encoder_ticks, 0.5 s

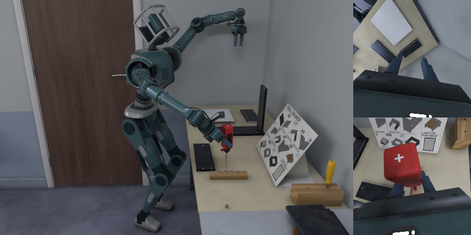R joints 93 59 -119 45 -21 57 98, 608 -488 193, 54 49 -68, 67 -74 1, 42. L joints -29 145 23 53 -42 104 145, 475 441 505, -1 0 -100, 49 87 0, 50. Torso joints 399. Base. Camera 855 -1787 829, -33 87 -36, 94 35 -1
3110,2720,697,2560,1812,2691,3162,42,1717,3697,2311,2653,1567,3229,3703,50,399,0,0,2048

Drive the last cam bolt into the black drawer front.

3110,2728,694,2571,1808,2690,3164,32,1715,3698,2312,2651,1568,3229,3703,50,399,0,0,2048
